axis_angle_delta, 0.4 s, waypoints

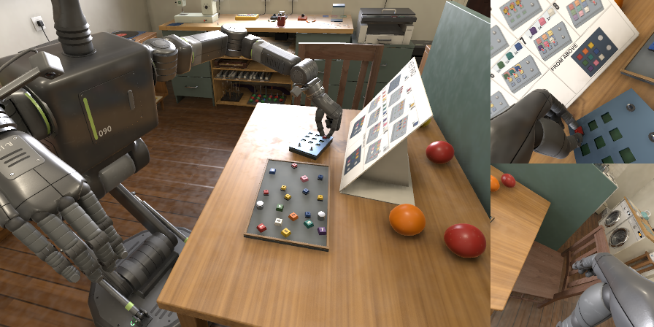R 409 -293 290, 0 0 -100, 100 0 0, 96, tips 15 -12 123, 21 106 124, 4 106 125, -13 107 122, -28 104 102. L 502 488 38, 1 -1 -100, -100 5 -1, 0, tips 15 -35 124, 16 -57 126, 6 -44 74, -10 -40 66, -21 -39 60. Camera 704 -387 560, -42 68 -60, 87 50 -4

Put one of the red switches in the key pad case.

right position: -0.1 -0.1 0.0; rotation: 0.80 0.59 -0.14 0.1
left position: -0.2 0.1 -0.8; rotation: 0.52 0.85 -0.03 0.5; thumb: 0.0 -0.1 -0.1; index: 0.0 0.0 -0.1; middle: 0.0 0.0 -0.2; ring: 0.0 0.0 -0.2; little: 0.0 0.0 -0.2
